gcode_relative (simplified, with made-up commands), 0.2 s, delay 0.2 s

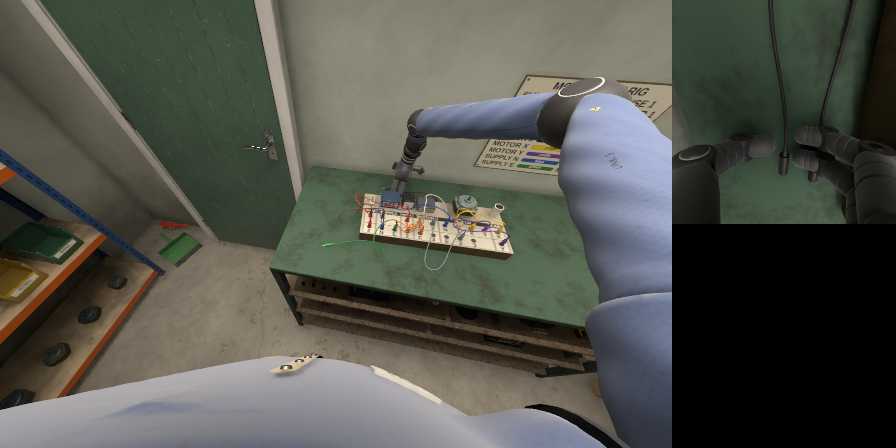R 961 -107 3, 0 13 -99, -100 7 1, 20, tips 0 -22 159, 15 20 159, -15 21 160. Base. Camera 133 10 756, 60 12 -79, 19 -98 0

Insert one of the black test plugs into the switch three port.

G91 G1 X0.4 Y3.2 Z-1.9 A0.0 B0.0 C0.0 S20.5
